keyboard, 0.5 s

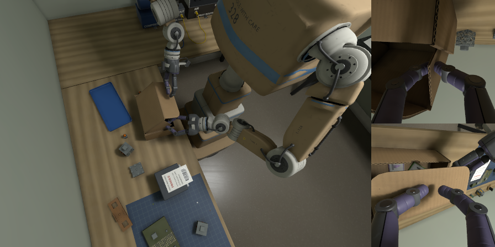R -8 638 390, -3 82 -58, 44 -51 -74, 13, tips 0 -15 146, 0 15 146. L -8 713 266, -92 39 8, -3 14 -99, 0, tips 0 8 145, 0 -6 147. Base. Camera 828, 9 93 36, 100 -10 0

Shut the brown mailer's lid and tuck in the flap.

R> w1 z2 L> z13 thumb 0 18 4 index 0 -31 12
